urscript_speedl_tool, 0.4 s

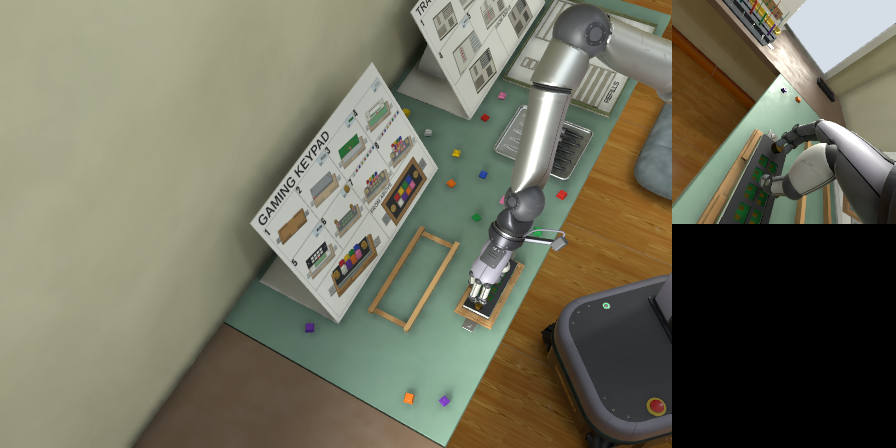R 165 1258 612, 1 100 1, -68 1 -74, 40, tips 12 13 104, 20 66 105, 6 66 105, -8 34 55. Base. Camera 1312, -9 85 52, 99 10 0

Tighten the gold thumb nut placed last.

speedl(in_tool([0.032, 0.006, 0.021, 0.00, 0.00, 1.28]), a=5)
rq_move(129)
set_thumb([0.000, 0.000, 0.000])
set_index([0.000, 0.000, 0.000])
set_middle([0.000, 0.000, 0.000])
set_ring([0.000, 0.000, 0.000])
set_base([0.000, 0.000, 0.000])
